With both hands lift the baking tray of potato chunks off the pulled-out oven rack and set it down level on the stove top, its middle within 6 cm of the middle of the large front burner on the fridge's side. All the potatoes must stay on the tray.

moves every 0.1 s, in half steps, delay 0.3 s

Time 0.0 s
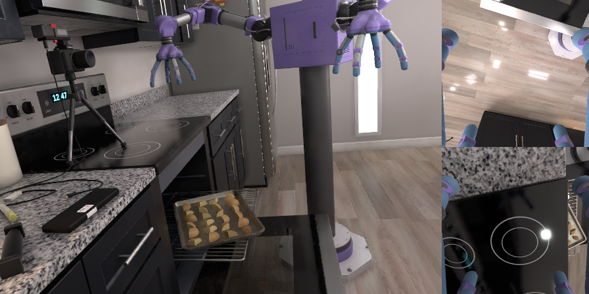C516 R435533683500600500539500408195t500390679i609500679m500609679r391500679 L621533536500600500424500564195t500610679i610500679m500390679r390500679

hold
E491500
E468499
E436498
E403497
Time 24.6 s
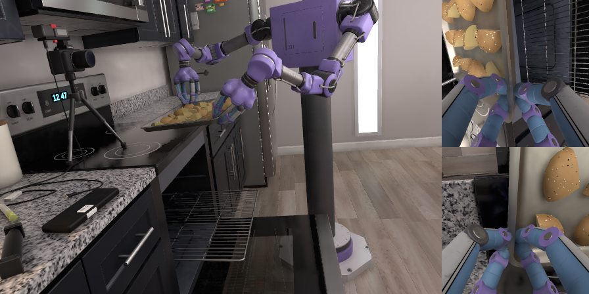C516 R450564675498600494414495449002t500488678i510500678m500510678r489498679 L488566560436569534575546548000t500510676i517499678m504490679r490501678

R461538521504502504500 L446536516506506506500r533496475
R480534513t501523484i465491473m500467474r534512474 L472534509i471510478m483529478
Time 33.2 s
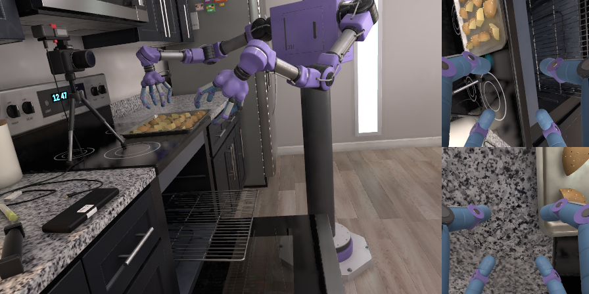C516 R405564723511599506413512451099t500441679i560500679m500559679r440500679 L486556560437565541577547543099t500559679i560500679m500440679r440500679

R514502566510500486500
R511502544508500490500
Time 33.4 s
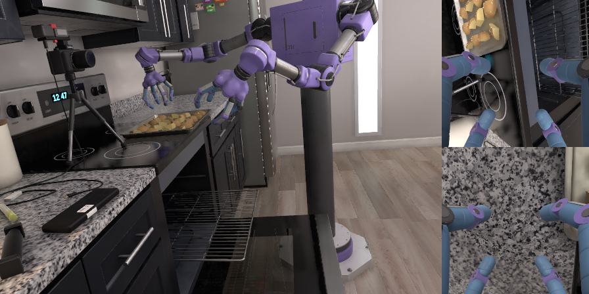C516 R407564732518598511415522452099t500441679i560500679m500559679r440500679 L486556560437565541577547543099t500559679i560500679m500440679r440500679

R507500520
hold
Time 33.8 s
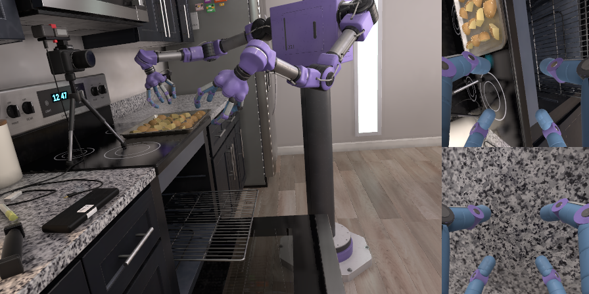C516 R410565744528595517417533454099t500441679i560500679m500559679r440500679 L486556560437565541577547543099t500559679i560500679m500440679r440500679

hold
hold
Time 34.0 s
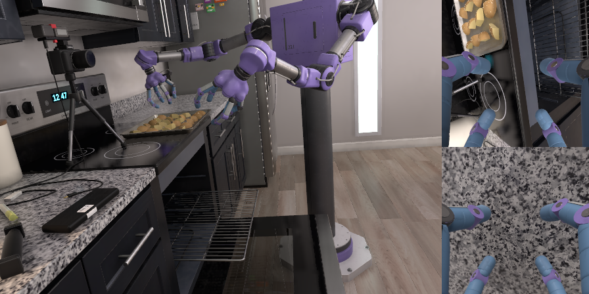C516 R410564744528594517418533454099t500441679i560500679m500559679r440500679 L486556560437565541577547543099t500559679i560500679m500440679r440500679

hold
hold
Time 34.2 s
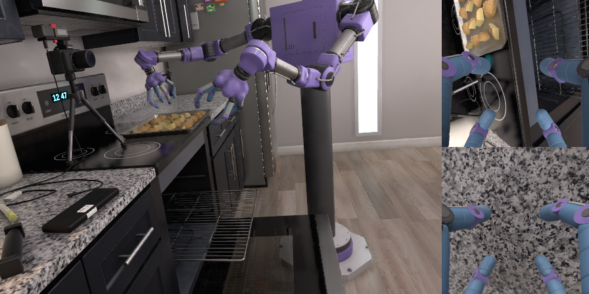C516 R410565744528594518418533454099t500441679i560500679m500559679r440500679 L485556560437565541577547543099t500559679i560500679m500440679r440500679

hold
hold
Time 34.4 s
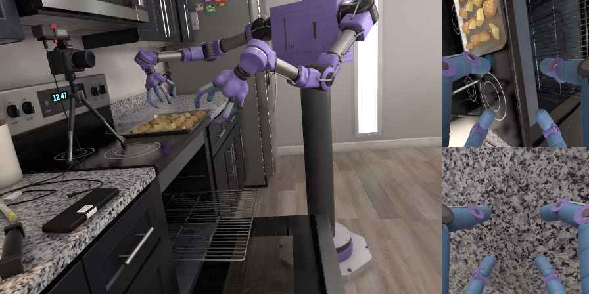C516 R410565744528594518418533454099t500441679i560500679m500559679r440500679 L485556560437565541577547543099t500559679i560500679m500440679r440500679

hold
hold
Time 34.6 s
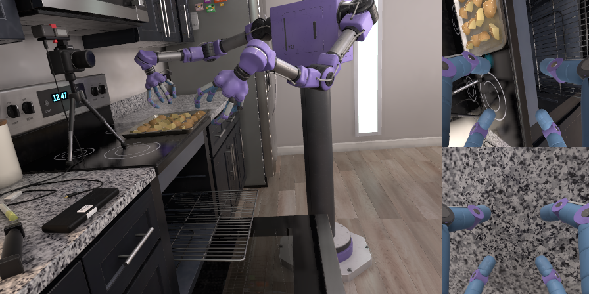C516 R410565744528594518418533454099t500441679i560500679m500559679r440500679 L485556560437565541577547543099t500559679i560500679m500440679r440500679

hold
hold
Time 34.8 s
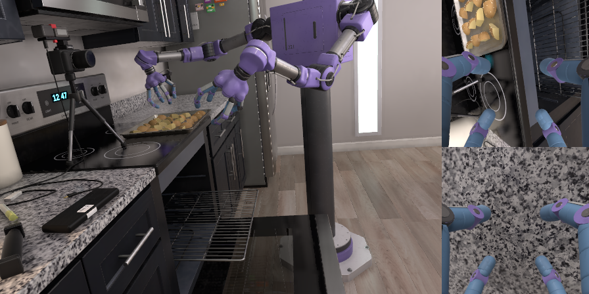C516 R410565744528594518418533454099t500441679i560500679m500559679r440500679 L485556560437565541577547543099t500559679i560500679m500440679r440500679

done
